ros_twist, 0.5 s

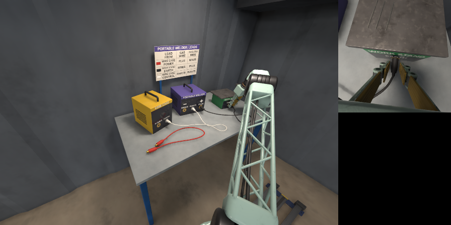R 716 -949 60, 34 -7 -94, -19 -98 0, 38. Base. Camera 58 166 678, 74 -41 -54, -49 -87 0

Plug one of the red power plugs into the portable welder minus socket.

twist: {linear: {x: -0.004, y: 0.000, z: 0.028}, angular: {x: 0.00, y: -0.01, z: 0.01}}
gripper: {position: 0.038}
cmd_vel: {linear: {x: 0.000, y: 0.000}, angular: {z: -0.002}}
